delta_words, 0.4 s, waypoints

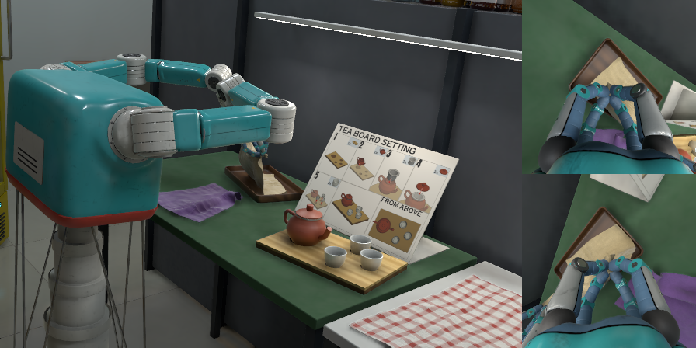R 43 484 1748, 46 87 17, -81 49 -31, 6, tips 0 -9 120, 8 0 120, 0 10 120, -8 0 119. L -9 488 1937, 45 88 17, 82 -48 32, 4, tips 0 10 121, 8 0 120, 0 -7 120, -8 0 119. Base. Camera 628, 3 30 95, 100 -9 0

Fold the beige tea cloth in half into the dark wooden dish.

R left 7 down 6 near 2 tipleft 2 close 5t500509494i484500491m500484490r513500492 L left 7 down 6 near 3 tipnear 1 tipleft 1 close 4t500488493i485500491m500514490r512500492 B500500499
